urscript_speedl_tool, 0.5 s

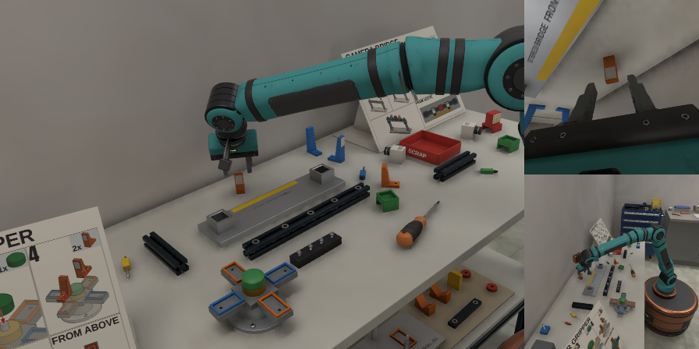R -111 539 1058, -3 89 46, -100 0 -5, 48. Camera 620, -4 47 88, 100 9 0

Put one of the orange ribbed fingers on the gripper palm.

speedl(in_tool([0.003, 0.000, 0.072, 0.00, 0.00, 0.00]), a=5)
rq_move(144)
